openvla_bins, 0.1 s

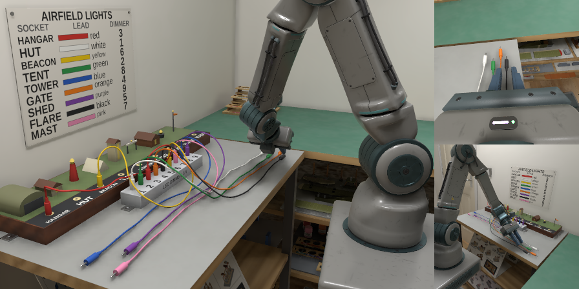R 173 12 1176, 34 36 87, 90 14 -41, 21. Base. Camera 426, 0 -95 -31

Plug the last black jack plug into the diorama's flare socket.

130 128 132 128 130 129 48 128 128 128
